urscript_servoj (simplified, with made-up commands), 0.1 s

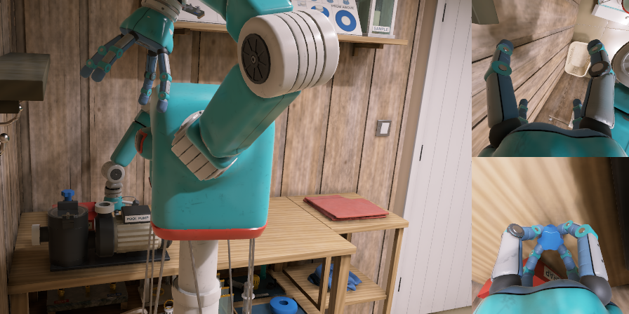R joints 25 86 -82 96 78 -34 0, 242 -551 31, -1 1 -100, 93 36 -1, 29, tips 0 -21 122, 22 0 122, 0 21 121, -21 0 122. L joints 46 124 26 131 -38 106 -62, 176 329 633, 40 14 -91, -43 -84 -32, 126, tips 0 73 123, 73 0 123, 0 -73 123, -73 0 123. Torso joints 658. Base. Camera 147 1075 709, -20 -95 -23, -98 19 6
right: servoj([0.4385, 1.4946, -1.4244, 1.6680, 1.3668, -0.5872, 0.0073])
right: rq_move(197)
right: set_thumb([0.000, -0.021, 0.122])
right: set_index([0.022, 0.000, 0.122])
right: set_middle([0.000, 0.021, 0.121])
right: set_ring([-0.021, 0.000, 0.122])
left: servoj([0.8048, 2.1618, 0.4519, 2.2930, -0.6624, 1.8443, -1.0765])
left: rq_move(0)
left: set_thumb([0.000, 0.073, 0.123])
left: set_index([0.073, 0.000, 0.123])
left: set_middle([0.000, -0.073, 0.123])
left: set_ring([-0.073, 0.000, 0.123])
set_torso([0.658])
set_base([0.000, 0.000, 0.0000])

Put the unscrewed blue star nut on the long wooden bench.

right: servoj([0.4337, 1.4788, -1.4260, 1.6482, 1.3628, -0.5825, 0.0027])
right: rq_move(227)
right: set_thumb([0.000, -0.003, 0.113])
right: set_index([-0.005, -0.001, 0.107])
right: set_middle([0.002, -0.003, 0.108])
right: set_ring([0.005, -0.001, 0.108])
left: servoj([0.7967, 2.1733, 0.4545, 2.2918, -0.6608, 1.8351, -1.0815])
